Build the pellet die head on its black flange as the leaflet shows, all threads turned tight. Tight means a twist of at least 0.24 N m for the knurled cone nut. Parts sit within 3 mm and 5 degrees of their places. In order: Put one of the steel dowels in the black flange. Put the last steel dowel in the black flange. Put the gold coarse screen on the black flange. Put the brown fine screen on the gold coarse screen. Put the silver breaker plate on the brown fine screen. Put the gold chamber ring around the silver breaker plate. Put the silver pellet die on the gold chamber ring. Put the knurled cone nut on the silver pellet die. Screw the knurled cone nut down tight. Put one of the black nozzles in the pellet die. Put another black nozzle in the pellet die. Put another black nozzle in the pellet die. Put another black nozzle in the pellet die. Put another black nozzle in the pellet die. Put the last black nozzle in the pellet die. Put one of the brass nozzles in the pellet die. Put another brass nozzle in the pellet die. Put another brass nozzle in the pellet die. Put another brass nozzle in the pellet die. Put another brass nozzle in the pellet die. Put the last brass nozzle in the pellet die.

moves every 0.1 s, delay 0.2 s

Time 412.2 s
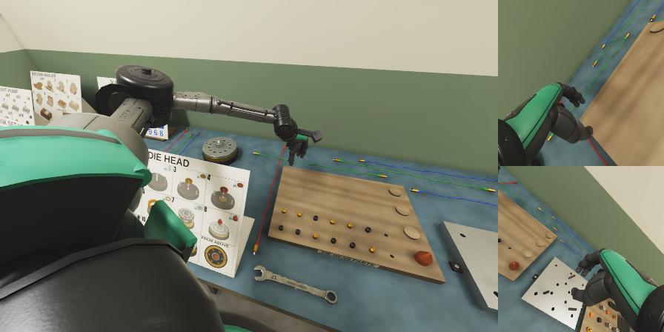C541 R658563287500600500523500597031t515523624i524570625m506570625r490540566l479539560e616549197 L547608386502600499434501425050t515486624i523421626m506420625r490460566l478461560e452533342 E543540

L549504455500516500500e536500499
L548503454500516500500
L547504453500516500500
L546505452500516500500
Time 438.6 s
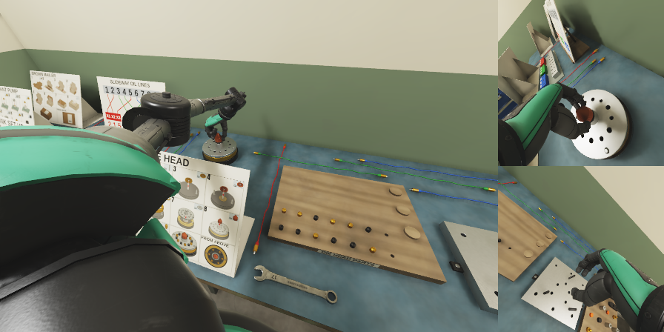C541 R658563287500600500523500597031t515523624i524570625m506570625r490540566l479539560e616549197 L465611430501600500593500463030t515475625i524430625m506430625r490460566l478461560e457545342 E543540

L500500500t502482494i499511497m500512496r500500497
L500500500500504500500t502480494i499511497l501500497
L500500500500518500500m499511496r500500497e472491498
L499500500500534500500r500500497l501500497
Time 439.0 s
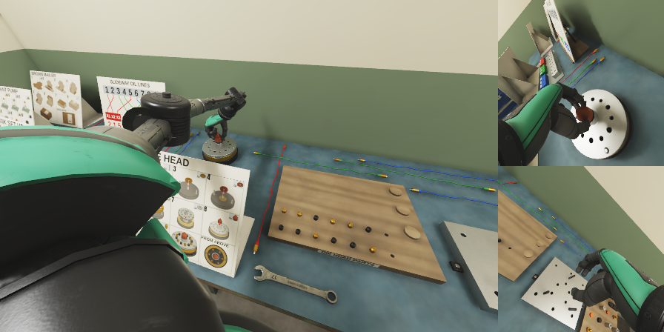C541 R658563287500600500523500597031t515523624i524570625m506570625r490540566l479539560e616549197 L465612430501600500593500463026t515473624i524431625m506431625r490460564l479461558e457545342 E543540

L499500499500545500500r500500497
L499500500499553500500r500500497l500500498
L500500500499556500500r500500497l500500498
L501500499500554500500
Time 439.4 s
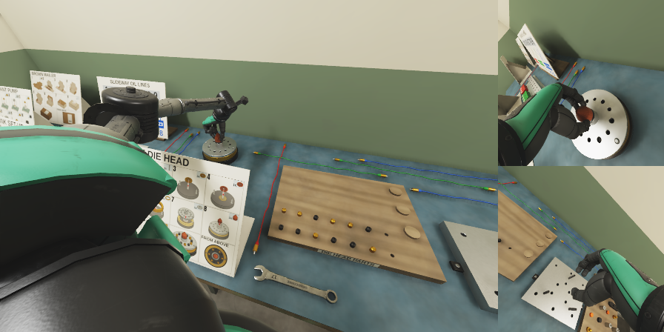C541 R658562287500600500523500597031t515523624i524570625m506570625r490540566l479539560e616549198 L465611430500600501565500424025t515472624i524432625m505432625r490460560l480461555e442541340 E543540

L501500499500550499500t501480494r500499498l500499498
L501500500499544499500
L501500500499538499500
L501500500500535500500r499499499l500499499
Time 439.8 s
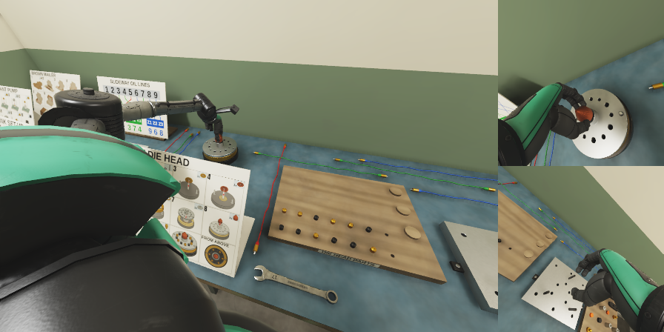C541 R658562287500600500523500597031t515523624i524570625m506570625r490540566l479539560e616549197 L465611430500600500496500400025t515472624i524431625m505432625r491459558l479460552e427540333 E543540

L501500500500535500500
L501499500500536500500
L501499501500537500500r500498499l500499499
L502499501500532500500
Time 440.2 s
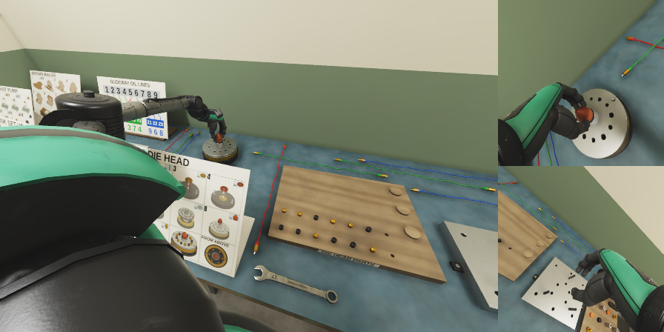C541 R658562287500600500523500597031t515523624i524570625m506570625r490540566l479539560e616549198 L464611430500600500454500411025t515472624i524432625m505432625r490459557l478459551e426541333 E543540

L502499500500519500500
hold
hold
Lt501482495i499507499m501507498
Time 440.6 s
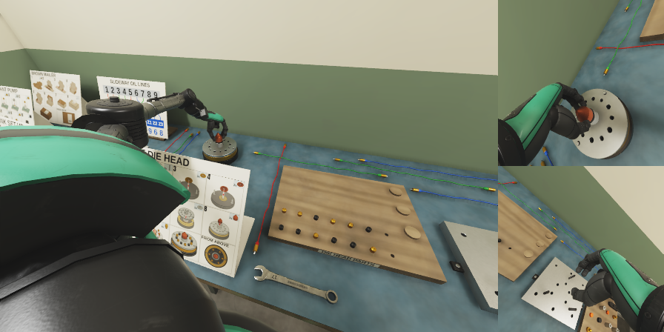C541 R658562287500600500523500597031t515523624i524570625m506570625r490540566l479539560e616549197 L464611430500600500422500438025t515473624i524432625m505433625r490457556l478458551e435545336 E543540

Lt500493498i499503499m500503499
Lt500501500i500499500m499500500
L502499500500500500500t500501500m499499500
Lt500501500i500498500m500498500
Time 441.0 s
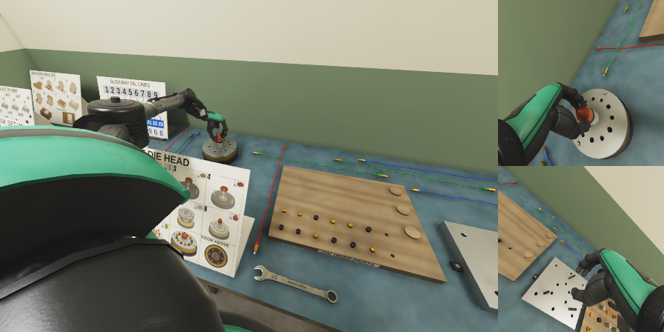C541 R658562287500600500523500597031t515523624i524570625m506570625r490540566l479539560e616549197 L465611431500600500422500438026t515474624i524432625m506432625r490457556l478458550e435545337 E543540

Lt501501500i500497500m500497500
Lt501502500i500496500m500497500
Li500499500
Li500501500
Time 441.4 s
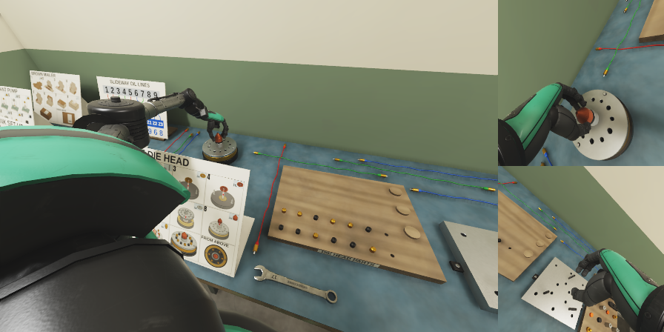C541 R658562287500600500523500597031t515523624i524570625m506570625r490540566l479539560e616549197 L465611431500600500422500438032t514477625i524430625m505430625r490457556l478458550e435545337 E543540

hold
L499500499500499500500t500501500i500499500m501499500r500501502l500501501
L499500499500488500500r500502506l501502505
L498500499500475500500i500498501m501499500r500502504l500502504
L499500498501467500500r500503504l501502506
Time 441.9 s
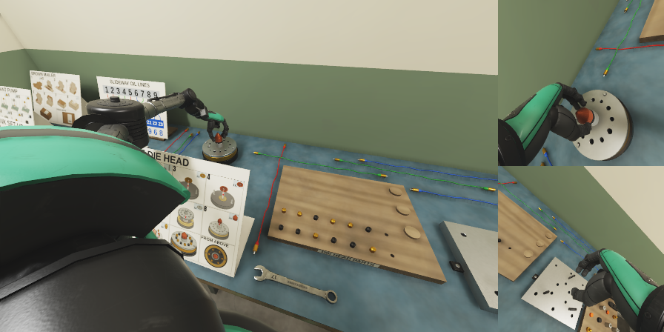C541 R658562287500600500523500597031t515523624i524570625m506570625r490540566l479539560e616549197 L465611430500600500423500436035t515479625i524429625m505428625r490458557l478459551e435545337 E543540

L500499498501464500500r500501505
L501499498501464499500m500499500l501500504
L501499500501464499500r500499503l500500502
L501500500500462499500
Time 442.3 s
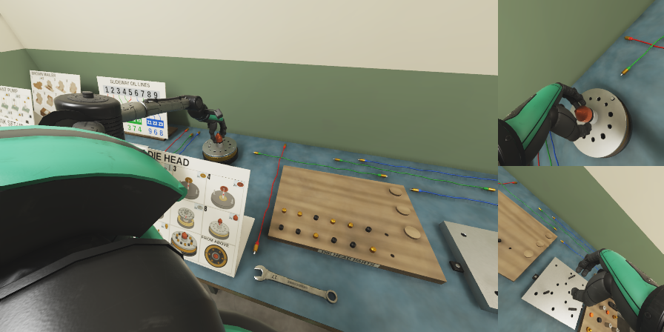C541 R658562287500600500523500597031t515523624i524570625m506570625r490540566l479539560e616549198 L465611430500600500459500409037t515479625i524427626m506427625r490460564l479461558e426541333 E543540

L501500501500457500500r500500501
L500499501501452500500e519500510
L501499501501447500500
L500499501501443500500
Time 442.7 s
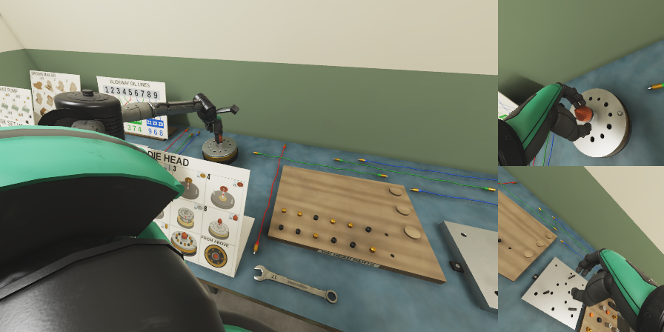C541 R658562287500600500523500597031t515523624i524570625m506570625r490540566l479539560e616549197 L465611430501600500505500400037t515479625i524427626m506426625r490460565l478461559e426541333 E543540

L501501501500445501500
L501501501500450501500
L501501500499458500500
L500500498499474500500
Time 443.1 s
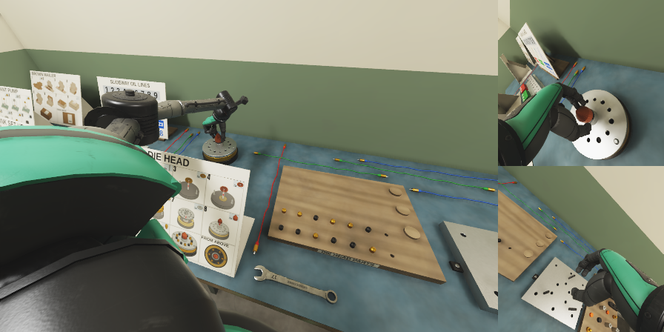C541 R658563287500600500523500597031t515523624i524570625m506570625r490540566l479539560e616549198 L465611430501600501572500431037t515479625i524427626m506426625r490460566l478461559e441543339 E543540

hold
hold
L499500499500500500500
hold
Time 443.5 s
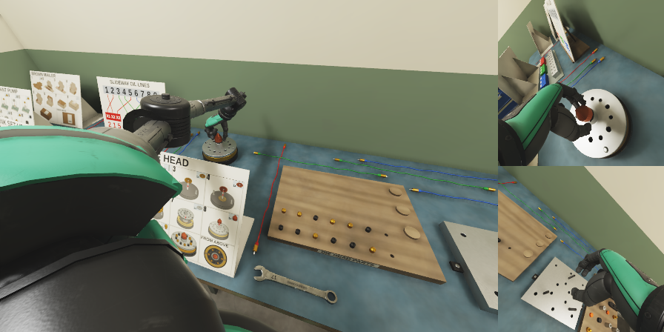C541 R658563287500600500523500597031t515523624i524570625m506570625r490540566l479539560e615549197 L465612430501600500593500464037t515479625i524427626m506426625r490460566l478461559e457546342 E543540

hold
Lt500496500i500504500m500503500
Lt500495500i500506500m500505500
Lt500495500i500506500
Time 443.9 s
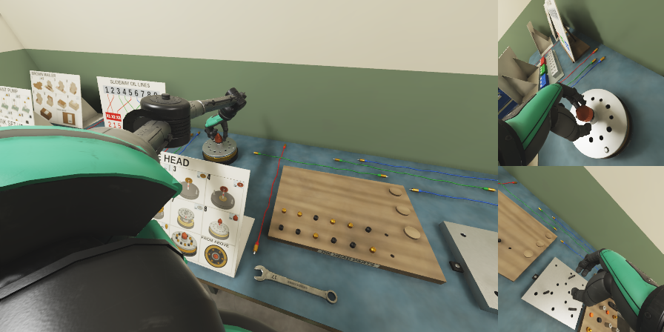C541 R658563287500600500523500597031t515523624i524570625m506570625r490540566l479539560e616549197 L465612430501600500593500464037t515479625i524427626m506426625r490460566l478461559e457546342 E543540

Lt500495500i500501499m500505500
Lt500496500m500505500
Lt500499499i499504499m500500499
Lt500491498i499509499m500504498r500500499l501500499
Lt501485496i499512498m500507497r500500497l501500497
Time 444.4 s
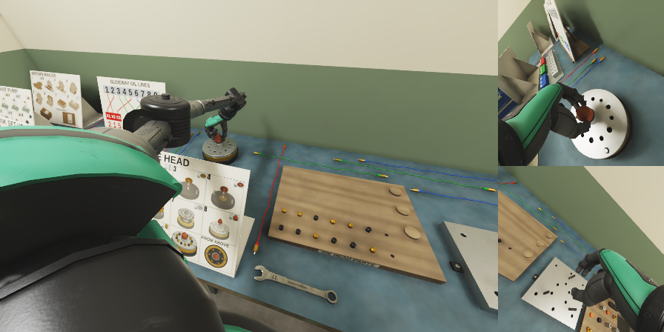C541 R658563287500600500523500597031t515523624i524570625m506570625r490540566l479539560e616549197 L465612430501600500593500464029t515474625i524430626m506431626r490460566l478461559e457546342 E543540

L501500500500504500500t501484495i499512497m500508497
L500499501500520500500t502483495i498512497m500508497r500500497l501500497e471491499
L499499501500536500500t502482495m500509497r500500497l501499497
L499499500500547500500t503480494i498512497m500510497
L499499500499554500500m500509497r500500497l500500498
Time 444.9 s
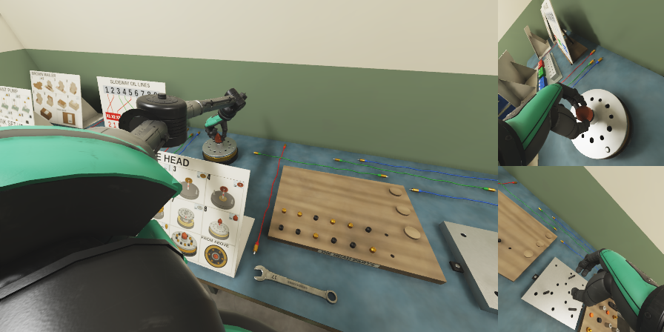C541 R658563287500600500523500597031t515523624i524570625m506570625r490540566l479539560e615549197 L465612430500600500589500454026t514472624i524432626m506432625r490460563l479461556e453545342 E543540

L500499500499556500500t503480494l500500498
L501499499500554499500r500499497
L502499499500550499500
L502499499500544499500l500499499
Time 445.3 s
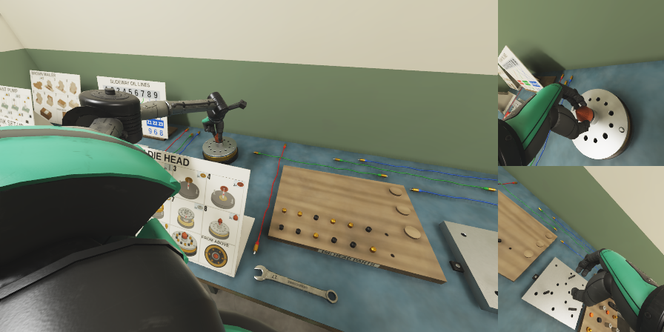C541 R658562287500600500523500597031t515523624i524570625m506570625r490540566l479539560e616549198 L465611430500600500537500407025t515473624i524432626m506432625r491460559l479461553e432541336 E543540

L502499500500539500500r499499499
L502499500500536500500
L501499500499536500500
L501499500499536500500t504480494r500499499l500499499
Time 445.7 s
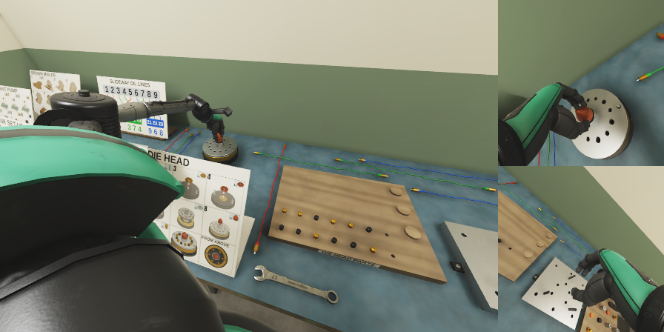C541 R658562287500600500523500597031t515523624i524570625m506570625r490540566l479539560e616549197 L464611430500600500481500402025t514473624i524432626m506432625r491459557l479460552e425541332 E543540

L501499500500537500500
L502498500500529500500
L502498499500516500500
hold
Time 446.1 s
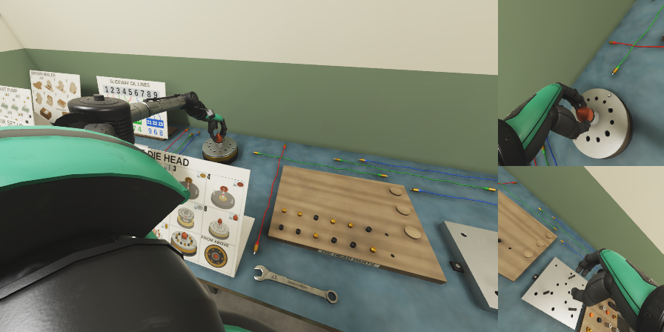C541 R658562287500600500523500597031t515523624i524570625m506570625r490540566l479539560e616549197 L464611431500600500436500423025t515473624i524432626m506433625r490458557l478459551e431544335 E543540

hold
hold
Lt501489498i499506499m500504499
Lt500501500i500501500m500501500
Li500499500m500499500
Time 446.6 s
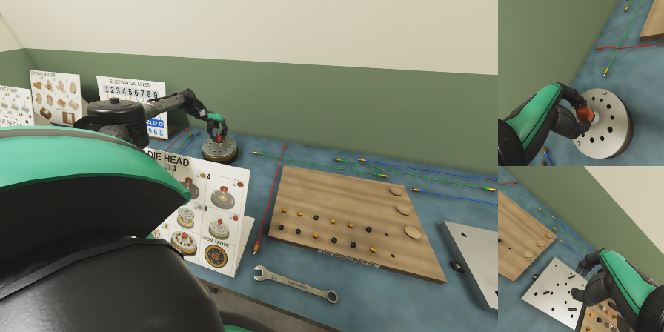C541 R658562287500600500523500597031t515523624i524570625m506570625r490540566l479539560e616549197 L464611431500600501422501437025t516473624i524432626m506433625r490458556l478458551e435546336 E543540

Lt500501500i500498500m500498500
Lt501501500i500497500m500497500
Lt501501500i500497500m500497500
Lt500504500i500496500m500496500r500500503l500500502
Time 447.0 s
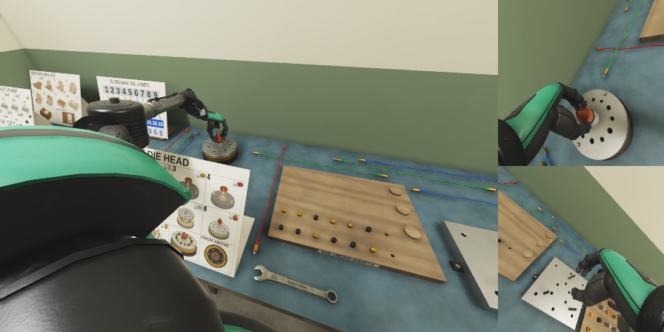C541 R658562287500600500523500597031t515523624i524570625m506570625r490540566l479539560e616549197 L465611431500600500422501437031t515477625i524431626m506431625r490458556l478458551e435546336 E543540

Lt500503500r500501504l500501503
Lr500503505l501502506
Lr500501505
L500500500500492500500r500500504l500500503e492492497
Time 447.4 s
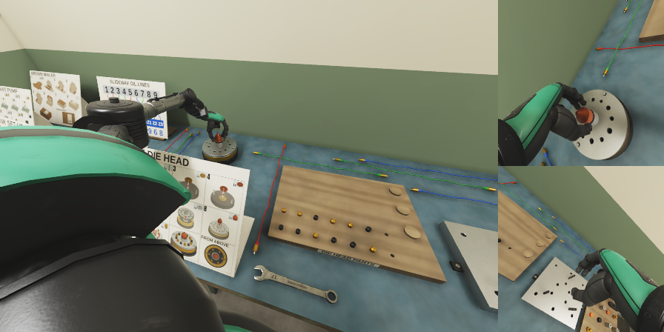C541 R658562287500600500523500597031t515523624i524570625m506570625r490540566l479539560e616549197 L465611430500600500422500437037t516480625i524427626m506427625r490458559l478459553e435546337 E543540

L499500499500479500500r500499503l500500502
L499500498500469500500r500500502l500500502
L500500497501465500500r500500502
L501499498501464499500t499499499
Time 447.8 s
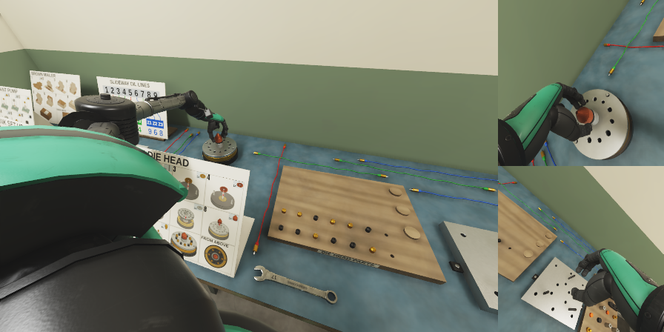C541 R658563287500600500523500597031t515523624i524570625m506570625r490540566l479539560e615549197 L464611430500600500435500424038t516480625i524426626m506427625r490459564l478460558e431543335 E543540

L502499499501465499500l500501501
L501500500500465499500
L501500501500460500500
L500500501501454500500m501500500
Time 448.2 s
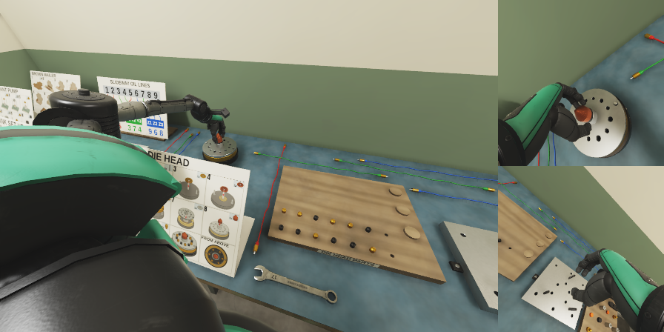C541 R658563287500600500523500597031t515523624i524570625m506570625r490540566l479539560e616549198 L465611430500600500478500402038t515479624i524426626m506426625r490459566l478461560e425540332 E543540

L500499501501449500500
L500499501501444500500
L501500501500444501500e550506518
L501501501500449501500
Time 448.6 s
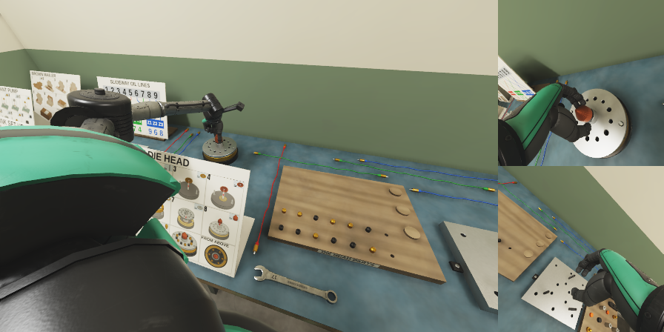C541 R658563287500600500523500597031t515523624i524570625m506570625r490540566l479539560e616549197 L465612430501600500533500406038t515479624i524426626m507426625r490459566l478461560e430541335 E543540

L500499502500454501500
L500500499500467500500
L501501498499483500500
hold
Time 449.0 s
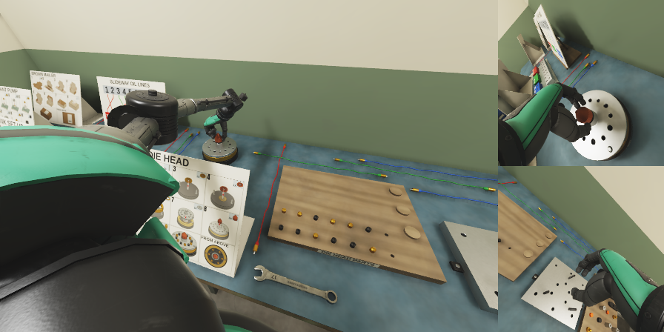C541 R658563287500600500523500597031t515523624i524570625m506570625r490540566l479539560e615549197 L465612430500600501590500456038t515479624i524426626m507426625r490459566l478461560e451544341 E543540

hold
hold
hold
Lt500498500i500505499m499503500
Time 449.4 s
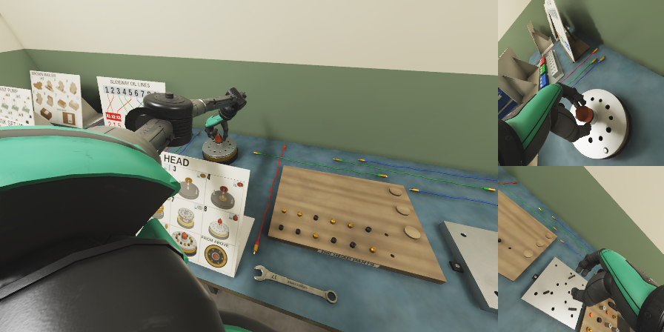C541 R658562287500600500523500597031t515523624i524570625m506570625r490540566l479539560e616549197 L465612430501600500593500464038t515479624i524426626m507426625r490459566l478461560e459545342 E543540

Lt500496500i500507499m499505500
Li500506500m500505500
Lt500497500i499499500m501500500
Lt500497501m500499500
hold
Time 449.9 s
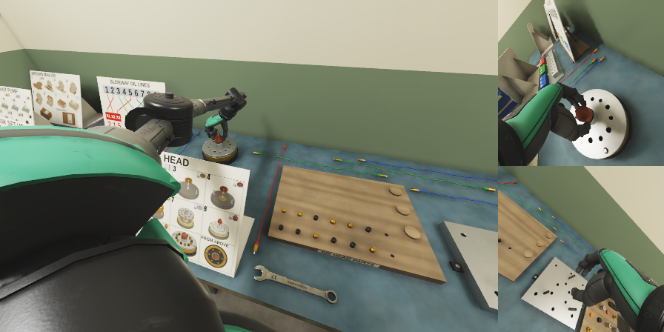C541 R658563287500600500523500597031t515523624i524570625m506570625r490540566l479539560e616549197 L465612430500600500593500464031t515476624i524431625m506430625r490459566l478461560e458545342 E543540

Lt500496500
Lt500494500
Lt500498500m500501500
Lt501491497i500505499m500505498r500500499l501499499
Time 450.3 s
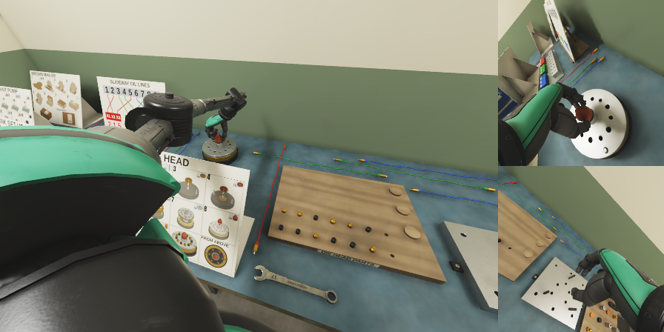C541 R658563287500600500523500597031t515523624i524570625m506570625r490540566l479539560e615549197 L465612430500600500593500464029t515473625i523428625m506428626r490459566l478461560e458545342 E543540

Lt502483495i499509498m500509497r500500497l501500497
Lt502479493i499511498m500511496l501500497
L499499500501504500500r500500497l501500497
L499499500500519500500r500500497l501500497
L498499500500534500500
L498499500500545500500r500500497l500500498e443486487
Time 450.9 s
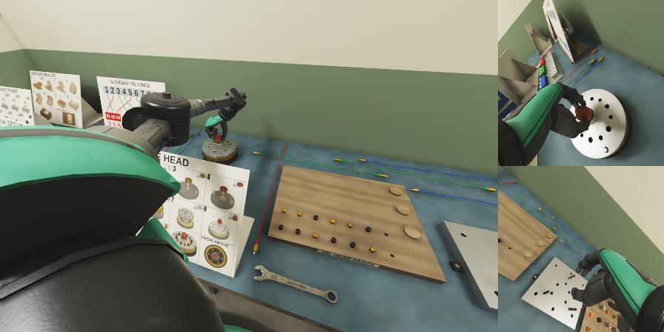C541 R658563287500600500523500597031t515523624i524570625m506570625r490540566l479539560e615549197 L465612430500600500593500462026t515471624i524430625m506430625r490460563l479461557e457545342 E543540

L498499500500553500500t502479493l500500498
L499499500499556500500m500509497r500499497l500500498
L500499500499555500500
L500499500499551499500
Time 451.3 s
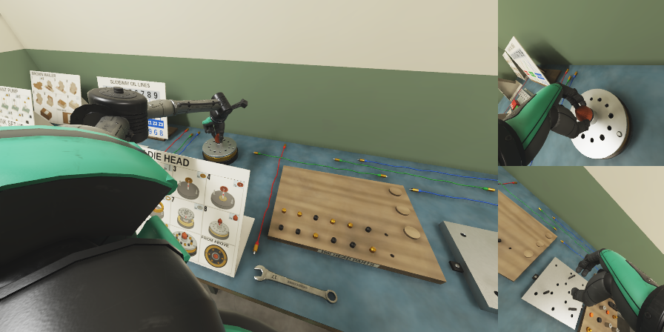C541 R658562287500600500523500597031t515523624i524570625m506570625r490540566l479539560e616549198 L465612430500600500557500418026t515472624i524431625m506430625r490460559l479461554e437541338 E543540

L501499500500545499500r499499498l500499499
L501499501501539499500
L501498501500536500500
L501498501500535500500
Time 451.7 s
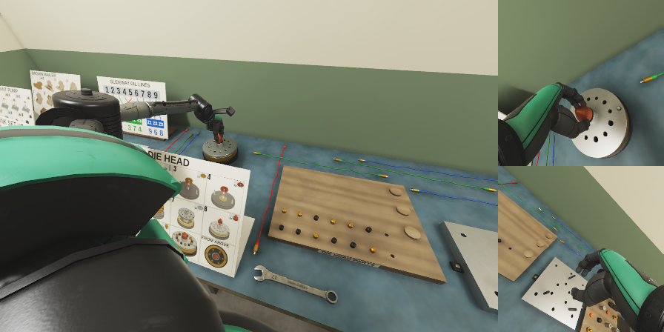C541 R658562287500600500523500597031t515523624i524570625m506570625r490540566l479539560e616549197 L465612430500600500483500401026t515471624i524431625m506430625r490458557l479460552e426540333 E543540

L501499501500536500500r500499499l500499499
L501498501500536500500
L502498501500531500500
L502498500500519500500
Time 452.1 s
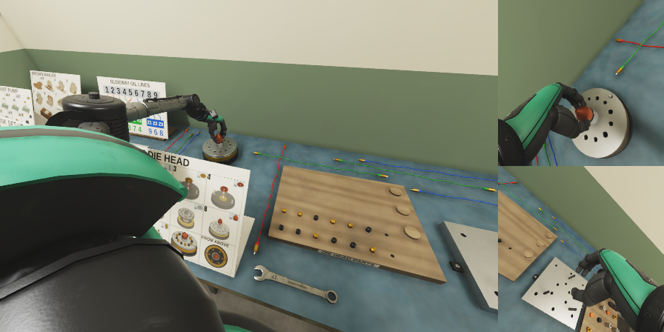C541 R658562287500600500523500597031t515523624i524570625m506570625r490540566l479539560e616549197 L464612430500600500438500421026t516472624i524431625m506431625r490458556l478459551e428542334 E543540

hold
L502498500
hold
hold
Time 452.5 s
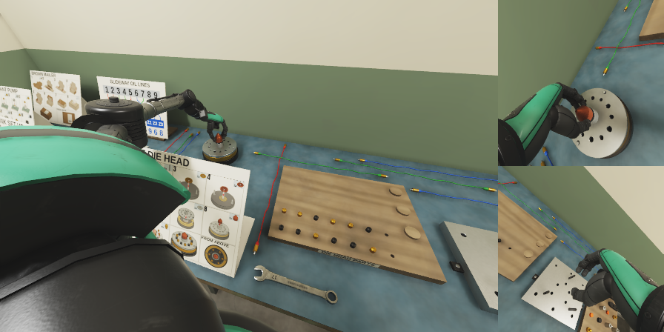C541 R658562287500600500523500597031t515523624i524570625m506570625r490540566l479539560e616549197 L464612430500600501422501437026t516472624i524431625m506431625r490457556l478459551e435545336 E543540

Lt500487497i499505499m500505499
Lt500498500i500501500m500501500
Lt500501500i500499500m500499500
Lt500501500i500498500m500498500
Lt500500499i500497500m500497500
Lt500500499i500497500m500497500
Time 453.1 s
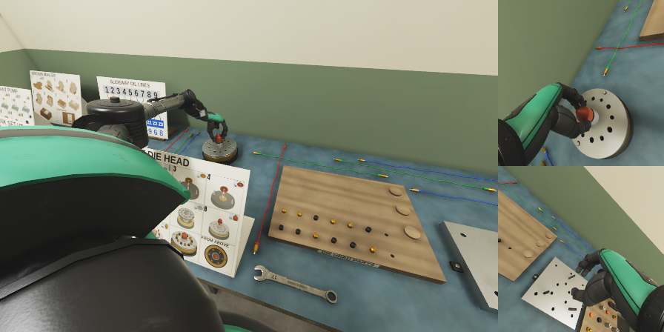C541 R658562287500600500523500597031t515523624i524570625m506570625r490540566l479539560e616549197 L464611431500600501422501437029t516475625i524431625m506431625r490457556l478459551e435545337 E543540

Lt500502499i500497500m500497500
Li500499500m500500499
Lm500501500
Lt500502500m500501500r500501502l500501501
L500500499500495500500m500499500r500502506l501502505
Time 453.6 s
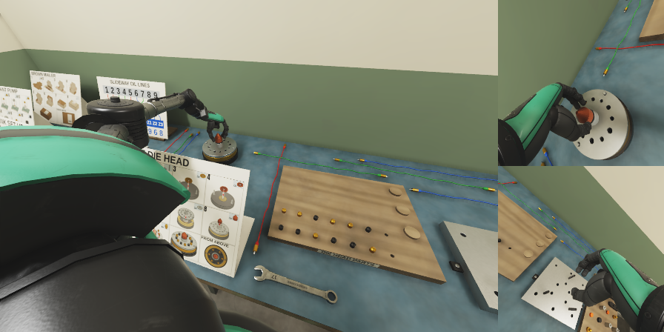C541 R658563287500600500523500597031t515523624i524570625m506570625r490540566l479539560e616549197 L465611431500600501422500437036t516478624i524427625m506427624r490457556l478459551e435545337 E543540

L499500499500482500500m500499500r500501505
L499500499500470500500r500501503
L499499498501465499500r500500502l500500502
L501499498501464499500t499500500r500500502
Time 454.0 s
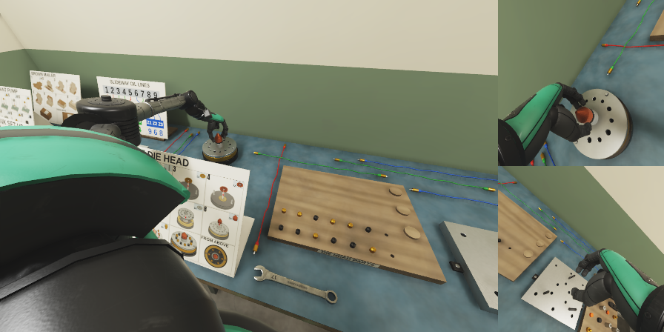C541 R658563287500600500523500597031t515523624i524570625m506570625r490540566l479539560e615549197 L465611430500600500429500430037t516479624i524427625m506427625r490459560l479461555e432544335 E543540

L501500498500464499500r500500502l500500502
L502500500500463499500r500500502
L500500500500460500500r500500502l501500502
L500499501501455500500r500500502
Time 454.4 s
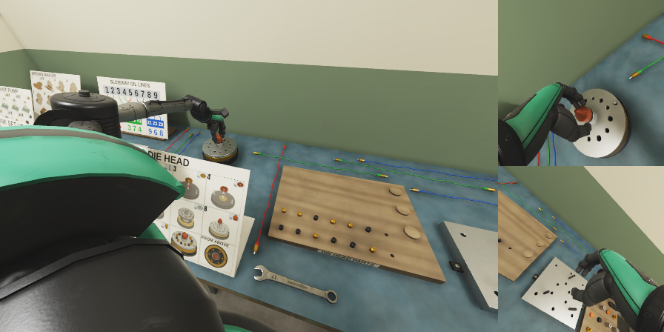C541 R658563287500600500523500597031t515523624i524570625m506570625r490540566l479539560e616549198 L465612430500600500477500403038t515479624i524427625m506426625r490459563l478461557e425541332 E543540

L500499501501449500500l500500502
L500499501501444500500l500500501e537504517
L501500501500443501500r500500501
L501499501500448501500
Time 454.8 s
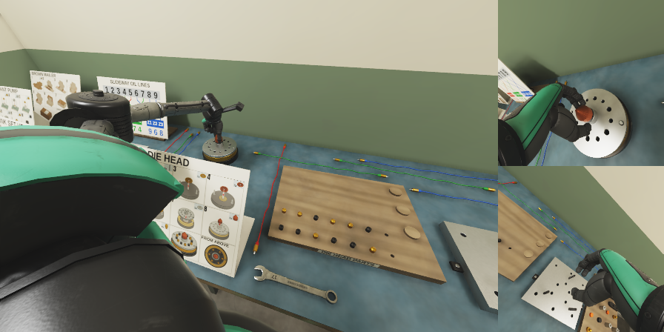C541 R658562287500600500523500597031t515523624i524570625m506570625r490540566l479539560e616549198 L465612430501600500540500408038t515480624i524427625m506427625r490459565l479461559e430541335 E543540

L501500500500453501500
L500500500500466501500
L500501498499482500500
hold
